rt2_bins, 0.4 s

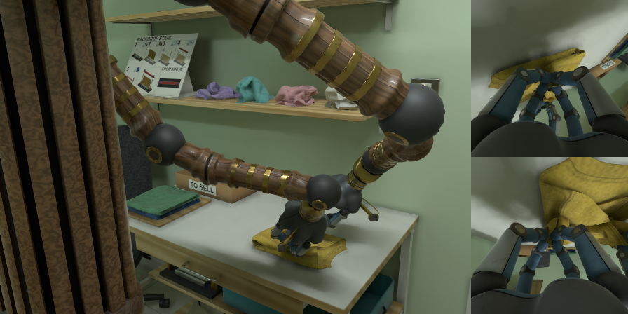R 641 -202 65, 0 62 -79, -71 56 43, 9, tips 0 -15 174, 12 1 173, 1 14 174, -12 -1 173. L 472 -202 64, 39 52 -76, -73 68 9, 8, tips 0 14 174, 10 3 173, 0 -14 174, -14 0 174. Base. Camera -436 -726 617, 75 60 -28, 61 -79 -4

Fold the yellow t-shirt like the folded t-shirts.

0 130 114 126 145 127 128 255 128 128 128 128 128 128 128 128 128 128 128 128 127 115 125 149 128 131 255 128 128 128 128 128 128 128 128 128 128 128 128 128 128 128
